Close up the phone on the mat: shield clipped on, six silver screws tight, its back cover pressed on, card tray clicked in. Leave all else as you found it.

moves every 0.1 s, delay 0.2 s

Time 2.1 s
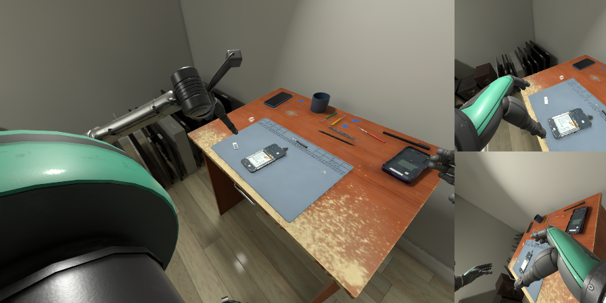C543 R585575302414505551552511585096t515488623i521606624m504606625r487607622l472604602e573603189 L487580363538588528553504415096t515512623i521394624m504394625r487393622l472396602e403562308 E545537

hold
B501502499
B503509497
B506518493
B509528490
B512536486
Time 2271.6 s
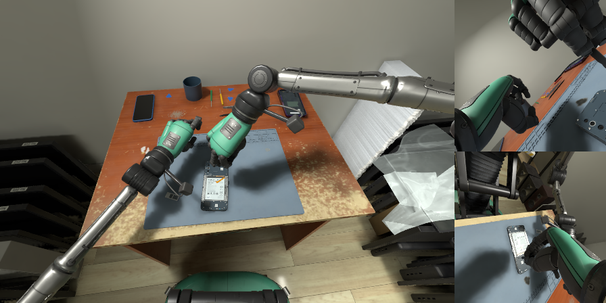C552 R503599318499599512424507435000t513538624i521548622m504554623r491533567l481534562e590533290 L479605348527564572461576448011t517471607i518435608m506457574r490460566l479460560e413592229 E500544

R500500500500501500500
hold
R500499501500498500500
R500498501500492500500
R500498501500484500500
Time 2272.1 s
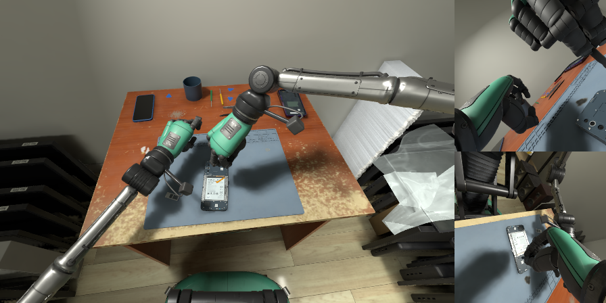C552 R503599318499599512423507436000t513538624i521548622m504554623r491533567l481534562e590533290 L479605348527564572461576448011t517471607i518435608m506457574r490460566l479460560e413592229 E500544

R501499500500477500500
R502500501500468500500e478500509
R502500502501461500500
R501499502501463500500
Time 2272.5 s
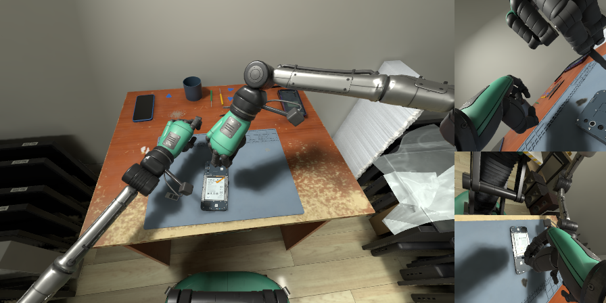C552 R503599318496599511441507419000t513538624i521548622m504554623r491533567l481534562e584534293 L479605348527564572461576448011t517471607i518435608m506457574r490460566l479460560e413592229 E500544

R500500501500471500500
R500500501500485500500
R500501500500497500500
R501501499500505499500
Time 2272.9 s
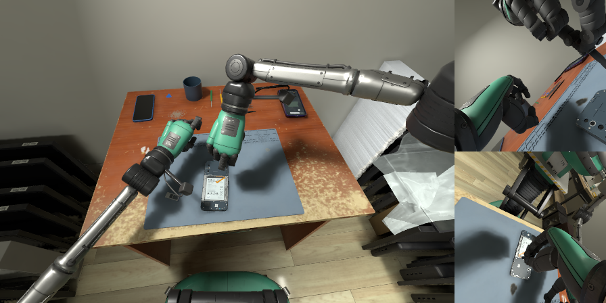C552 R503599319491599509483507402000t513538624i521548622m504554623r491533567l481534562e575535296 L479605348527564572461576448011t517471607i518435608m506457574r490460566l479460560e413592229 E500544

R501501499500507499500
R501500500500505500500
R500500500
hold
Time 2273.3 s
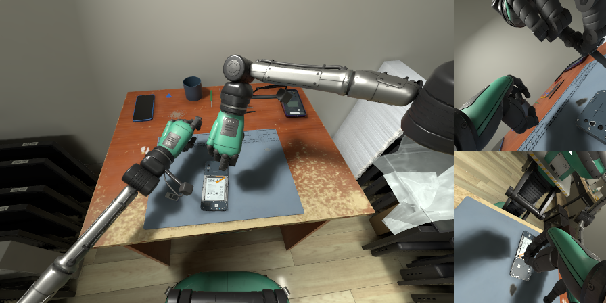C552 R504599319492599509478507403000t513538624i521548622m504554623r491533567l481534562e577535295 L479605348527564572461576448011t517471607i518435608m506457574r490460566l479460560e413592229 E500544

hold
hold
R500499500500502500500e501496500
R500499500500504500500
hold
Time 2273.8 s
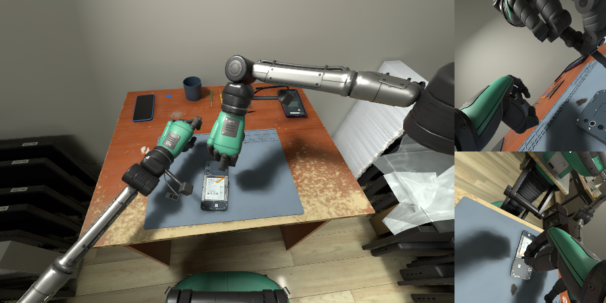C552 R504599319492599509478507403000t513538624i521548622m504554623r491533567l481534562e577535295 L479605348527564572461576448011t517471607i518435608m506457574r490460566l479460560e413592229 E500544

hold
hold
R500500499500502500500
R500500499500503500500
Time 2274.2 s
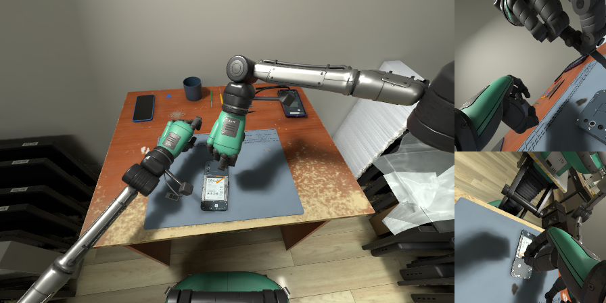C552 R504599319492599510474507404000t513538624i521548622m504554623r491533567l481534562e577534295 L479605348527564572461576448011t517471607i518435608m506457574r490460566l479460560e413592229 E500544

R500500499500503500500
hold
hold
hold
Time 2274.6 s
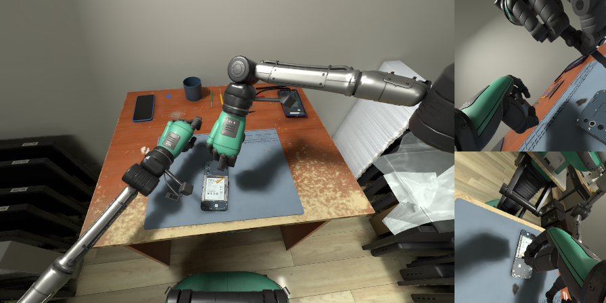C552 R503599318493599510471507405000t513538624i521548622m504554623r491533567l481534562e578534295 L479605348527564572461576448011t517471607i518435608m506457574r490460566l479460560e413592229 E500544

R500500500500502500500
R500500500500504500500
hold
hold
hold
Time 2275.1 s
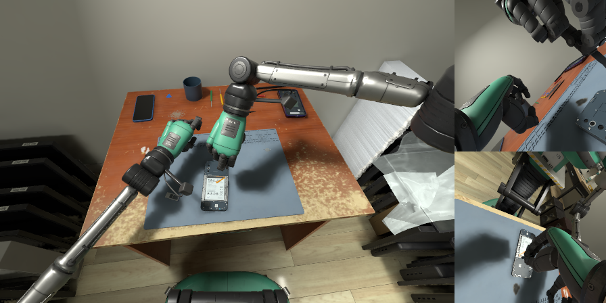C552 R504599319493599510468507406000t513538624i521548622m504554623r491533567l481534562e579534295 L479605348527564572461576448011t517471607i518435608m506457574r490460566l479460560e413592229 E500544

R500500500
hold
hold
hold
R500501500
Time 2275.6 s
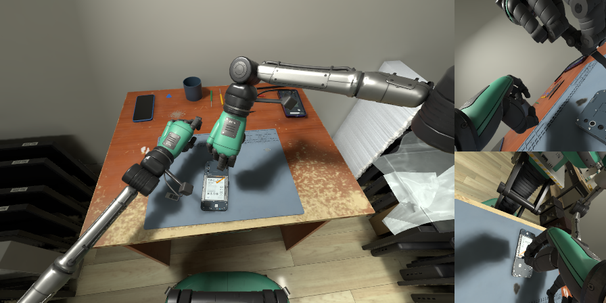C552 R504600319493599510468507406000t513538624i521548622m504554623r491533567l481534562e579534295 L479605348527564572461576448011t517471607i518435608m506457574r490460566l479460560e413592229 E500544

hold
R501501500
R501501500500504500500
R500501500500508500500
R499500499500511500500
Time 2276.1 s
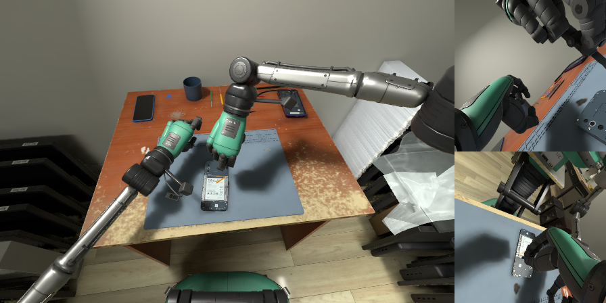C552 R504600319493599510466507406000t513538624i521548622m504554623r491533567l481534562e579535294 L479605348527564572461576448011t517471607i518435608m506457574r490460566l479460560e413592229 E500544

R499500499500514500500
R499501499500516499500
R499501499499516500500e510497497
R499501499499515500500
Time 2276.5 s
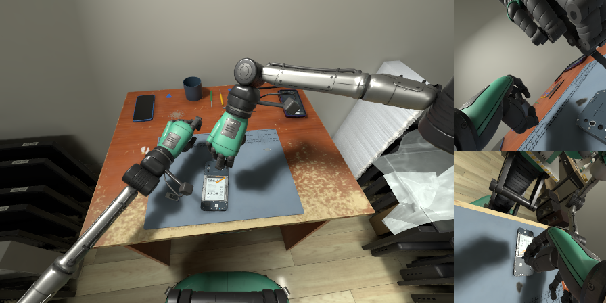C552 R503600318495599511452507412000t513538624i521548622m504554623r491533567l481534562e583535293 L479605348527564572461576448011t517471607i518435608m506457574r490460566l479460560e413592229 E500544

R500501499500515500500
R500501499500513500500
R500501499500510500500
R500501500500506500500
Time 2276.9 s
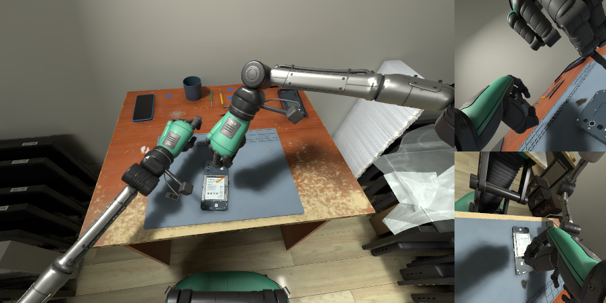C552 R503599318498599512435507424000t513538624i521548622m504554623r491533567l481534562e587533292 L479604348527564572461576448011t517471607i518435608m506457574r490460566l479460560e413592229 E500544

R500501500
hold
hold
hold
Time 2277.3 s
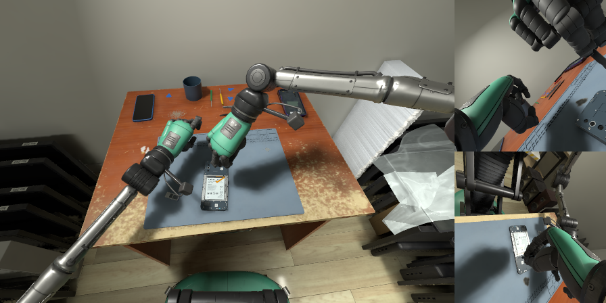C552 R503599318498599512430507429000t513538624i521548622m504554623r491533567l481534562e588533291 L479604348527564572461576448011t517471607i518435608m506457574r490460566l479460560e413592229 E500544

R500501500500504500500
R500501500500509500500
R500501499499513500500
R500501499499516500500
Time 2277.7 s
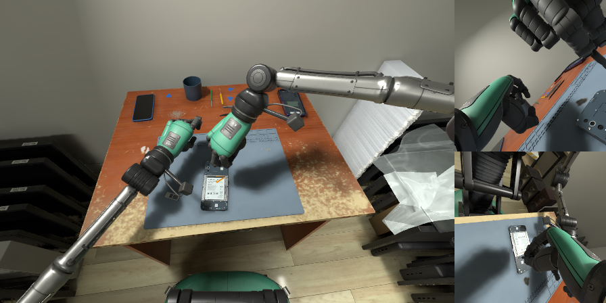C552 R503599318499599512424507435000t513538624i521548622m504554623r491533567l481534562e589533291 L479604348527564572461576448011t517471607i518435608m506457574r490460566l479460560e413592229 E500544

R499501499500518499500e508493496
R499501500500518499500
R498501500500518500500
R499501499499518500500
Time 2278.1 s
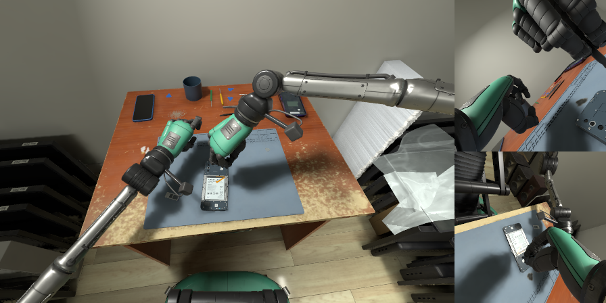C552 R503599318502599511412508452000t513538624i521548622m504554623r491533567l481534562e592531289 L479604348527563573461576448011t517471607i518435608m506457574r490460566l479460560e413592229 E500544

R499501499500518500500
R499501499500518500500
R499501500500518500500e504490498
R499501500499518500500
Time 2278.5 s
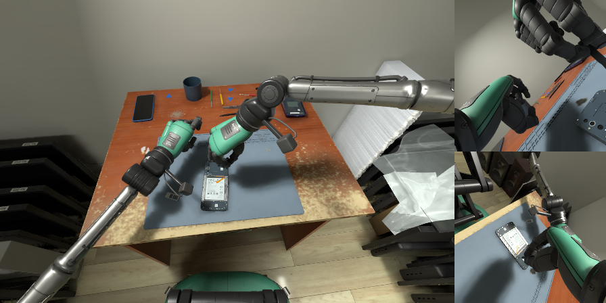C552 R502600317505599510403507476000t513538624i521548622m504554623r491533567l481534562e595530287 L479605348527564572461576448011t517471607i518435608m506457574r490460566l479460560e413592229 E500544

R498501500500518500500
R498501500500518500500
R499501500500516499500
R500501500500512499500
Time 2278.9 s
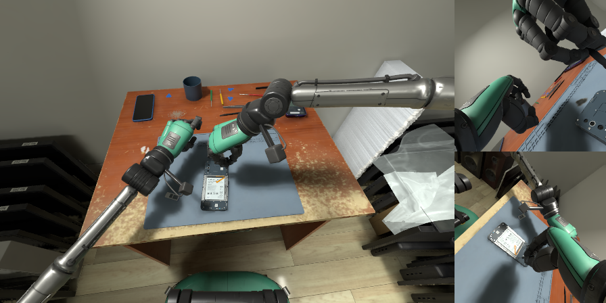C552 R501599317507599508400507503000t513538624i521548622m504554623r491533567l481534562e597526287 L479604348527564572461576448011t517471607i518435608m506457574r490460566l479460560e413592229 E500544

R500501500500507500500
hold
hold
hold
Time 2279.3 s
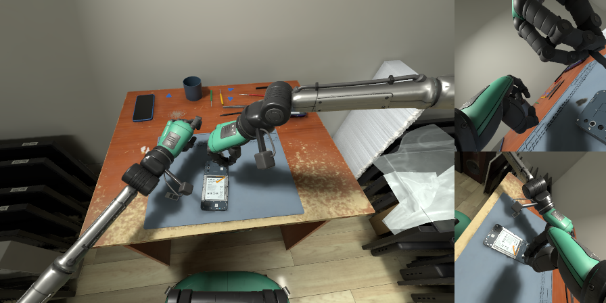C552 R501600317508599507401507512000t513538624i521548622m504554623r491533567l481534562e597524287 L479604348527564572461576448011t517471607i518435608m506457574r490460566l479460560e413592229 E500544

R500500500500501499500
R500499500
R500498499500497500500
R500497499500491500500
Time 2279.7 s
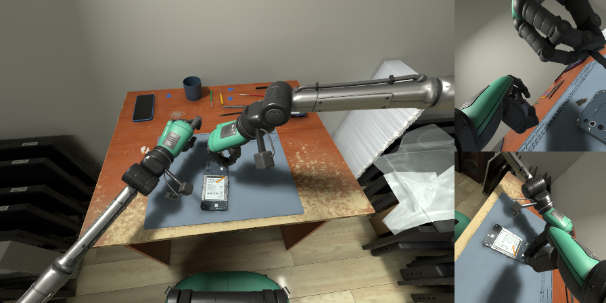C552 R501599317509599507401508513000t513538624i521548622m504554623r491533567l481534562e596524287 L479604348527564572461576448011t517471607i518435608m506457574r490460566l479460560e413592229 E500544

R501498500500482500500
R502498501500473500500e495508503
R503500500500463500500
R503499501500454500500
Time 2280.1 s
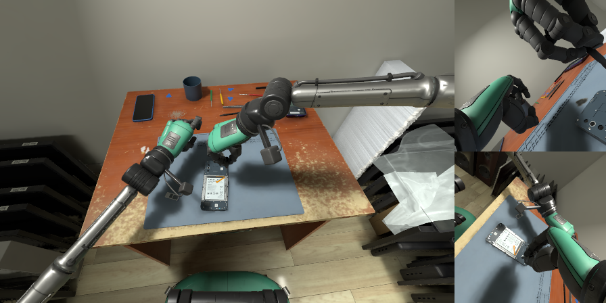C552 R502599317506599509401508485000t513538624i521548622m504554623r491533567l481534562e596526287 L479604348527564572461576448011t517471607i518435608m506457574r490460566l479460560e413592229 E500544

R504500501500449501500e479516511
R503499502501448501500e473511513
R503500502501448501500
R502501502501450500500e465504514
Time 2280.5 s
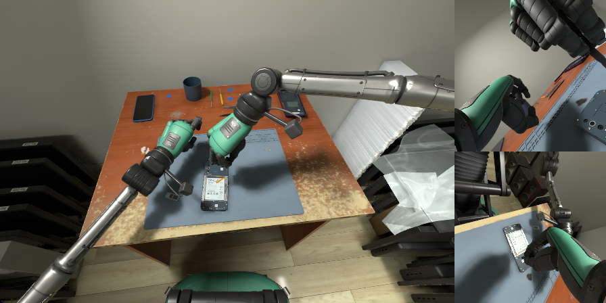C552 R503599318498599512434507425000t513538624i521548622m504554623r491533567l481534562e588532291 L479605348527564572461576448011t517471607i518435608m506457574r490460566l479460560e413592229 E500544

R502500502501456500500
R501500502501466500500
R501500501500482500500
R500501500500496499500
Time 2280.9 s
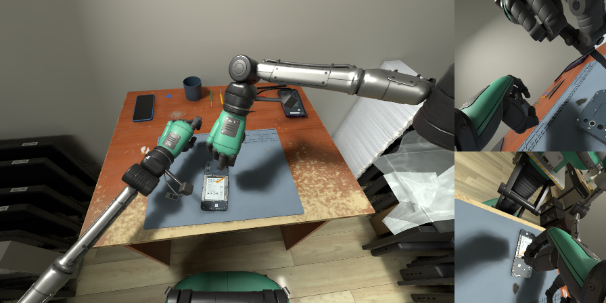C552 R503599319491599509479507402000t513538624i521548622m504554623r491533567l481534562e577534295 L479605348527564572461576448011t517471607i518435608m506457574r490460566l479460560e413592229 E500544

R501501500500504499500
R500501499500507499500
hold
hold
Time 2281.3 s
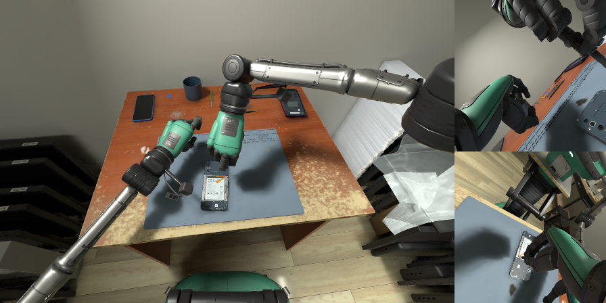C552 R504599319492599509480507402000t513538624i521548622m504554623r491533567l481534562e576534295 L479604348527564572461576448011t517471607i518435608m506457574r490460566l479460560e413592229 E500544

hold
R500500500501502500500
R500500500500504500500
hold
hold
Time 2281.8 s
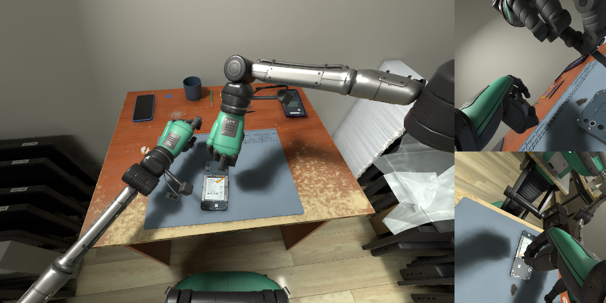C552 R504599319493599510476508403000t513538624i521548622m504554623r491533567l481534562e577534295 L479605348527564572461576448011t517471607i518435608m506457574r490460566l479460560e413592229 E500544

hold
R500500500501502500500
R500500500501504500500
hold
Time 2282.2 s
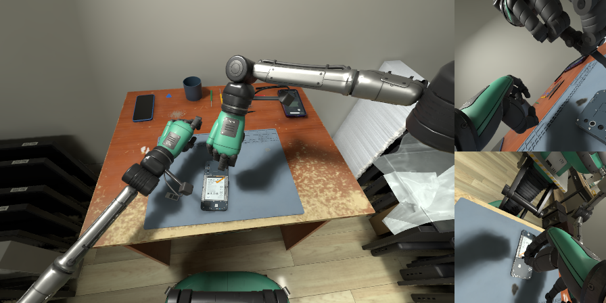C552 R503599319493599510473508404000t513538624i521548622m504554623r491533567l481534562e577534295 L479605348527564572461576448011t517471607i518435608m506457574r490460566l479460560e413592229 E500544

hold
R500499499499502500500
R500499499499504500500e503497499
hold
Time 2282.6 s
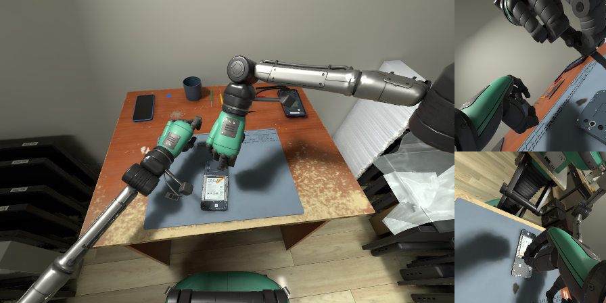C552 R503599318494599510470507405000t513538624i521548622m504554623r491533567l481534562e578534295 L479605348527564572461576448011t517471607i518435608m506457574r490460566l479460560e413592229 E500544

hold
hold
hold
R500500500500502500500
R500500500500504500500
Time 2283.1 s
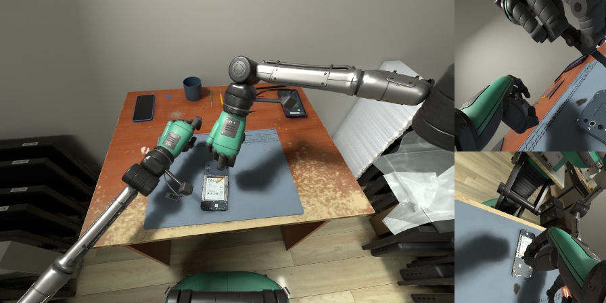C552 R503599319494599510468507406000t513538624i521548622m504554623r491533567l481534562e579534295 L479605348527564572461576448011t517471607i518435608m506457574r490460566l479460560e413592229 E500544

hold
hold
R499499499500502500500
R499500499500504500500
